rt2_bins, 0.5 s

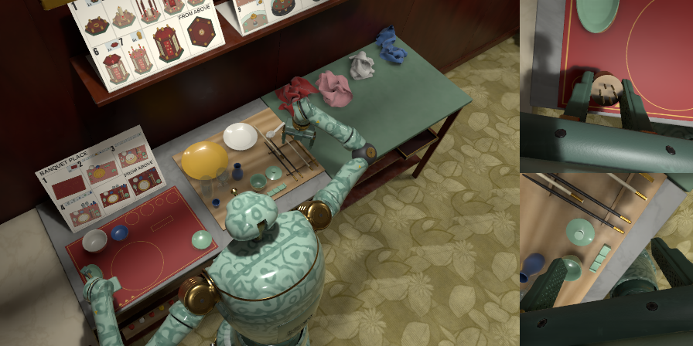R 413 -416 233, 2 0 -100, -76 -66 -1, 99. L 378 474 83, 34 -4 -94, -9 -100 1, 31. Base. Camera -295 358 1627, 41 -34 -84, -60 -80 3

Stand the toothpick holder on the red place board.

0 128 128 128 128 128 128 27 117 150 117 128 128 128 212 128 128 128
